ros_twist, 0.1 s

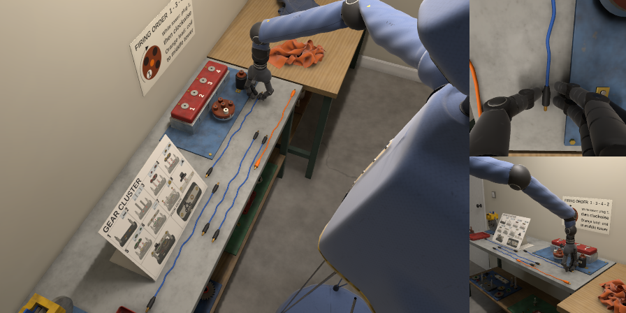R 909 -428 802, 0 0 -100, 95 33 0, 20, tips 0 -22 176, 15 20 178, -15 20 178. Base. Camera 2 592 2148, 43 -41 -80, -69 -72 -1

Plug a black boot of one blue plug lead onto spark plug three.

twist: {linear: {x: 0.000, y: 0.000, z: 0.000}, angular: {x: 0.00, y: 0.00, z: 0.00}}
gripper: {position: 0.013}
thumb: {thumb_x: 0.000, thumb_y: 0.025, thumb_z: -0.001}
index: {index_x: 0.000, index_y: -0.027, index_z: -0.001}
middle: {middle_x: 0.000, middle_y: -0.027, middle_z: -0.001}
cmd_vel: {linear: {x: 0.000, y: 0.000}, angular: {z: 0.00}}
